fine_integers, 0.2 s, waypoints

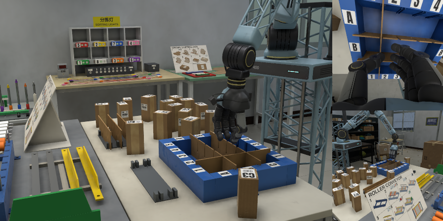R 685 246 157, -1 -10 -100, -24 -97 10, 14, tips 0 -19 176, 30 17 178, 0 18 178, -30 17 178. Camera 1574 1032 548, -59 -77 -25, -79 61 -2
68473,24629,15745,30201,-3667,-11,1365,0,-1944,17632,3034,1727,17829,0,1750,17824,-3034,1730,17755

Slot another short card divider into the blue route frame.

69027,19026,18445,30326,-1581,-38,1343,0,-1932,17639,3034,1741,17825,0,1741,17829,-3034,1724,17757
